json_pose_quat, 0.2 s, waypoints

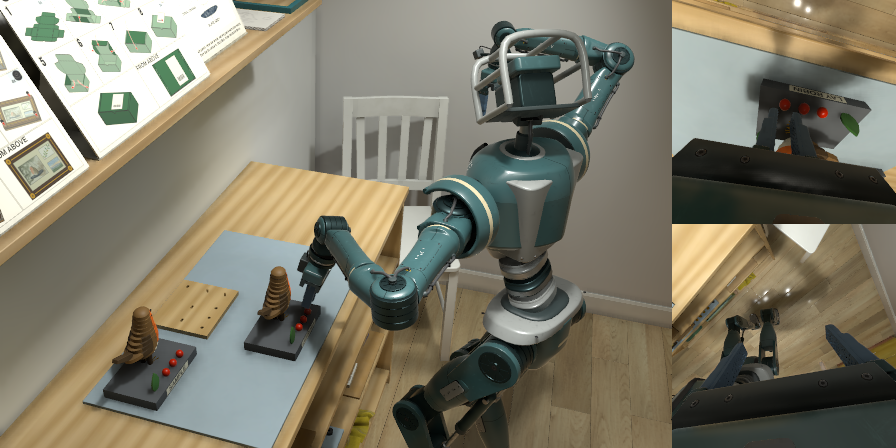R 287 -302 1187, 0 0 -100, 0 -100 0, 110. L 287 429 927, 22 11 -97, -43 90 1, 19. Base. Camera -668 1391 1979, 57 -63 -53, -73 -68 2
{"right": {"position": [0.287, -0.302, 1.187], "rotation": [0.000, -1.000, 0.000, 0.000], "gripper": 0.110}, "left": {"position": [0.287, 0.429, 0.927], "rotation": [0.123, -0.220, 0.967, 0.031], "gripper": 0.019}, "base": [0.000, 0.000, 0.000]}

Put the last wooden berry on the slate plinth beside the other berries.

{"left": {"position": [0.281, 0.432, 0.960], "rotation": [0.130, -0.219, 0.966, 0.035], "gripper": 0.057}}
